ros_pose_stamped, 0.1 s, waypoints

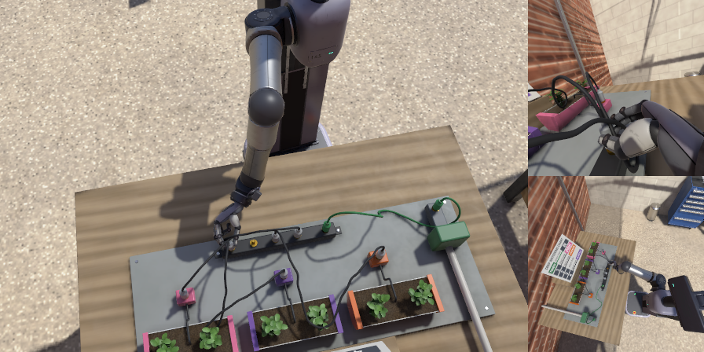R 514 -406 895, 89 -10 -44, -11 -99 1, 14, tips 18 26 104, 21 53 106, 6 51 105, -8 34 50. Base. Camera 987 -450 2263, -42 13 -90, 30 95 0
pose: {position: {x: 0.5142, y: -0.4064, z: 0.8954}, orientation: {x: 0.847, y: -0.045, z: 0.528, w: 0.033}}
gripper: {position: 0.0137}
thumb: {thumb_x: 0.0179, thumb_y: 0.0258, thumb_z: 0.1041}
index: {index_x: 0.0211, index_y: 0.0531, index_z: 0.1061}
middle: {middle_x: 0.0059, middle_y: 0.0511, middle_z: 0.1047}
ring: {ring_x: -0.0083, ring_y: 0.0341, ring_z: 0.0497}
base: {forward: 0.0000, left: 0.0000, turn_left: 0.000}

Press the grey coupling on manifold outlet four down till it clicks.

pose: {position: {x: 0.5148, y: -0.4045, z: 0.8834}, orientation: {x: 0.851, y: -0.050, z: 0.522, w: 0.032}}
gripper: {position: 0.0000}
thumb: {thumb_x: 0.0206, thumb_y: 0.0718, thumb_z: 0.0721}
index: {index_x: 0.0149, index_y: 0.0230, index_z: 0.0910}
middle: {middle_x: 0.0031, middle_y: 0.0261, middle_z: 0.0898}
ring: {ring_x: -0.0083, ring_y: 0.0341, ring_z: 0.0486}
base: {forward: 0.0000, left: -0.0004, turn_left: 0.000}
